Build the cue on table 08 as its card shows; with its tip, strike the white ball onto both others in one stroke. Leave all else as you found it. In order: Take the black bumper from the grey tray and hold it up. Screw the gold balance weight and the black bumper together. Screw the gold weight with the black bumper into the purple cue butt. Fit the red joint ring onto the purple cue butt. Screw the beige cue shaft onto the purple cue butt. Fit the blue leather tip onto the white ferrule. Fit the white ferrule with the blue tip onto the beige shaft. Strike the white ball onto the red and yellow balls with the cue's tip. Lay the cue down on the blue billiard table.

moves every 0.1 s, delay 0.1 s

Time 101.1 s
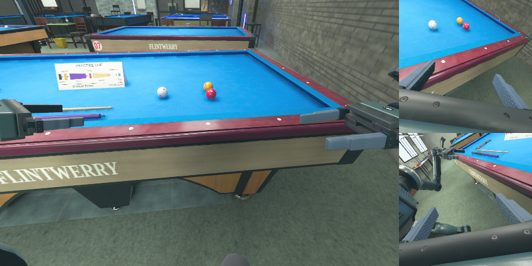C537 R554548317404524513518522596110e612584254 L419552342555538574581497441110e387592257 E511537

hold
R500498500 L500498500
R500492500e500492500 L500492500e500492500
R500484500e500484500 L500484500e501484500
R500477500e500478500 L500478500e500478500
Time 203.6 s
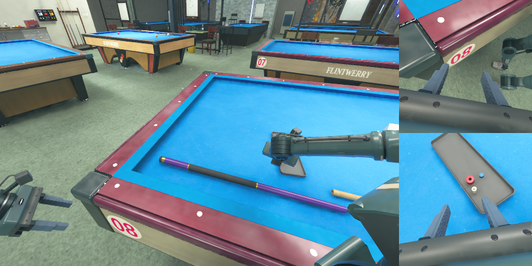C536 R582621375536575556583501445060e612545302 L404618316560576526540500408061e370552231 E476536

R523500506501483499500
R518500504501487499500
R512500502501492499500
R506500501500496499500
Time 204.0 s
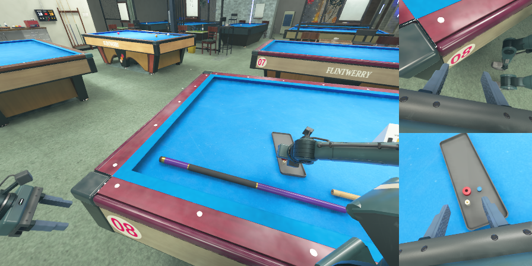C536 R591622377524573564594500465060e618543291 L404618316560576526540500408061e370552231 E476536

R501500501500499500500
hold
R500500500
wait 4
L500500499
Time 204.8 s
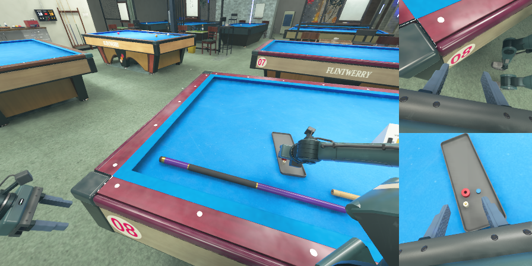C536 R592622377523573564594500467060e619543290 L404618316560576526540500408061e370552231 E476536

hold
hold
hold
R501504504500500500467
R503508510
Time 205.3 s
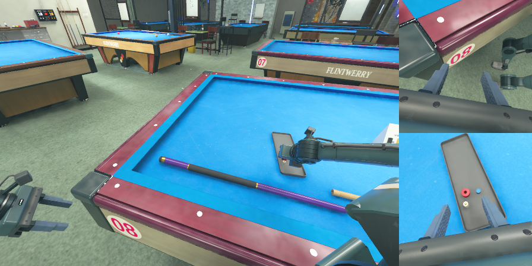C536 R592622377523573564594500466060e619543290 L404618316560576526540500408061e370552230 E476536

R506514517
R507518521
R507518520
R506516516
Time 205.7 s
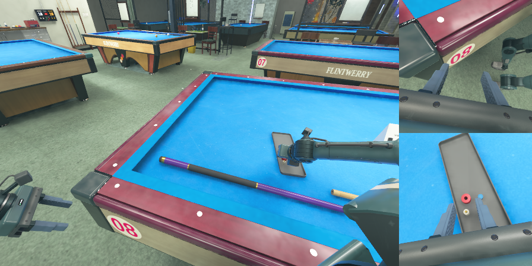C536 R594627383523573564594500466033e616544295 L404618316560576526540500408061e370552230 E476536

R504513512
R503510509
R502507505
R501505503
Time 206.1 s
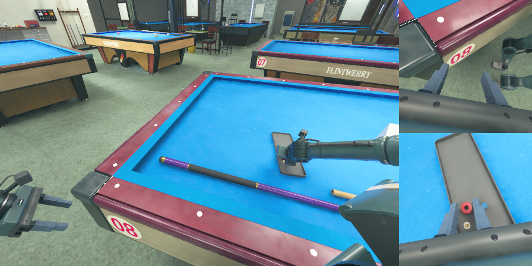C536 R596633389523573564594500466027e612546301 L404618316560576526540500408061e370552230 E476536

hold
hold
R500500500
R500500500500500500473
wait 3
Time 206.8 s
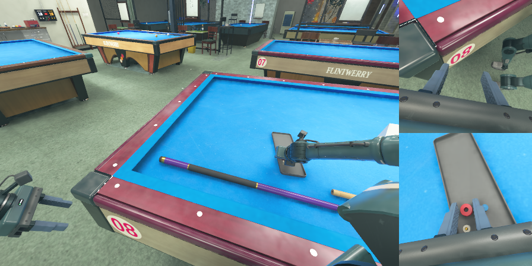C536 R596634390523573564594500467027e611547302 L404618316560576526540500408061e370552230 E476536

hold
hold
hold
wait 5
R500498500
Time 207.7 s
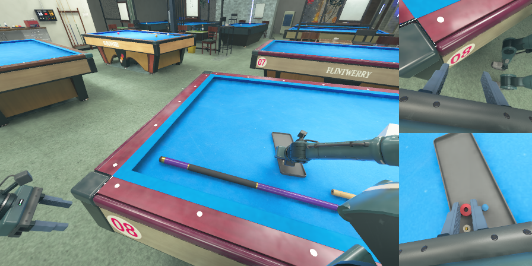C536 R596634390523573564594500467020e611547302 L404618316560576526540500408061e370552230 E476536

R500494499
R498488496
R497481493
R491477491499500502500
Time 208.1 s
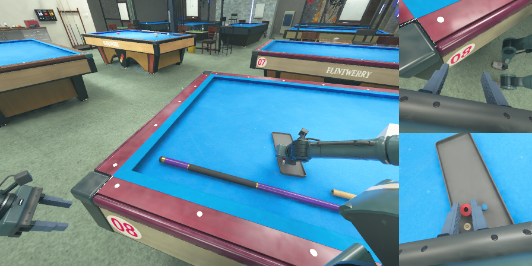C536 R595631389523573564594500467020e612546300 L404618316560576526540500408061e370552230 E476536

R484476490497500505500
R474477489496501508500
R464479486495501510500
R456482485493501513500
